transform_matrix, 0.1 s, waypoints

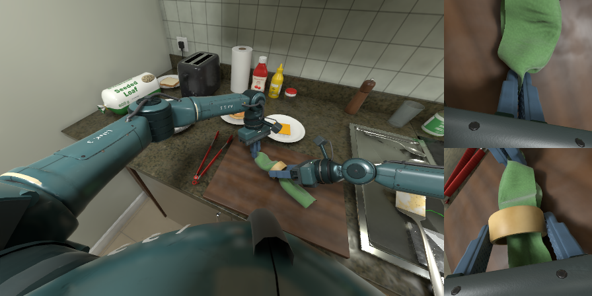R 449 -101 50, 27 74 -62, 72 -59 -38, 62. L 521 -20 32, -21 -21 -96, -72 69 1, 4. Base. Camera 107 18 495, 66 15 -73, 22 -98 0
right matrix: 0.642 0.716 0.274 0.449 0.340 -0.587 0.735 -0.101 0.687 -0.379 -0.620 0.050; gripper: 0.062
left matrix: -0.663 -0.720 -0.206 0.521 -0.690 0.694 -0.205 -0.020 0.291 0.006 -0.957 0.032; gripper: 0.004
base: 0.000 0.000 0.000

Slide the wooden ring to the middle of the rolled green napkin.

right matrix: 0.640 0.717 0.277 0.448 0.338 -0.586 0.737 -0.101 0.690 -0.378 -0.617 0.050; gripper: 0.084
left matrix: -0.666 -0.716 -0.211 0.521 -0.687 0.698 -0.203 -0.021 0.292 0.010 -0.956 0.032; gripper: 0.036
